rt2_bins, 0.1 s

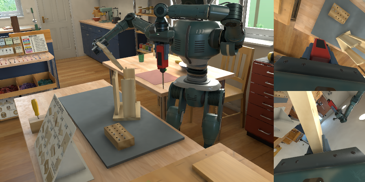R 285 -490 415, 65 76 5, -65 52 56, 18. L 435 -17 445, 3 1 -100, -25 -97 -2, 42. Base. Camera 1485 500 737, -78 -50 -37, -52 85 -5

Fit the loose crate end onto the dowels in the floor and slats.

0 129 134 121 144 143 125 254 127 122 128 128 129 127 181 128 128 128
